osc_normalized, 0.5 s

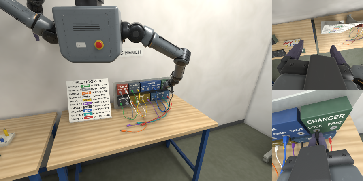R 505 -532 201, 73 27 -62, 35 -94 0, 13. L 240 437 683, 10 -2 -99, 2 -100 2, 94. Base. Camera -849 -265 714, 93 2 -38, 2 -100 0

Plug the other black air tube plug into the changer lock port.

[-0.078, -0.024, -0.003, 0.000, -0.023, 0.005, 1.00, 0.000, 0.000, 0.000, 0.000, 0.000, 0.000, -1.00, 0.002, 0.000, 0.003]
